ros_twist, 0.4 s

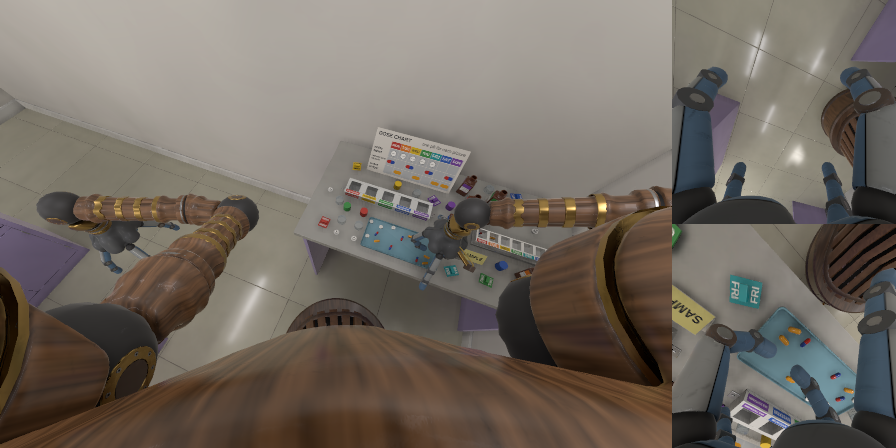R 346 -371 57, 0 0 -100, 47 88 0, 34, tips 0 -27 163, 139 0 164, 0 27 163, -146 0 158. L 437 651 72, 0 0 -100, 69 -73 0, 195, tips 0 110 179, 110 0 179, 0 -110 179, -110 0 179. Camera 98 -6 840, 44 -3 -90, -8 -100 0

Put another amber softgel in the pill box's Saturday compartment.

right_twist: {linear: {x: -0.005, y: 0.002, z: -0.080}, angular: {x: 0.00, y: 0.00, z: 0.00}}
right_gripper: {position: 0.034}
right_thumb: {thumb_x: 0.000, thumb_y: 0.000, thumb_z: 0.000}
right_index: {index_x: -0.003, index_y: 0.000, index_z: 0.002}
right_middle: {middle_x: 0.000, middle_y: 0.000, middle_z: 0.000}
right_ring: {ring_x: 0.000, ring_y: 0.000, ring_z: 0.000}
left_twist: {linear: {x: 0.000, y: 0.000, z: 0.000}, angular: {x: 0.00, y: 0.00, z: 0.00}}
left_gripper: {position: 0.195}
left_thumb: {thumb_x: 0.000, thumb_y: 0.000, thumb_z: 0.000}
left_index: {index_x: 0.000, index_y: 0.000, index_z: 0.000}
left_middle: {middle_x: 0.000, middle_y: 0.000, middle_z: 0.000}
left_ring: {ring_x: 0.000, ring_y: 0.000, ring_z: 0.000}
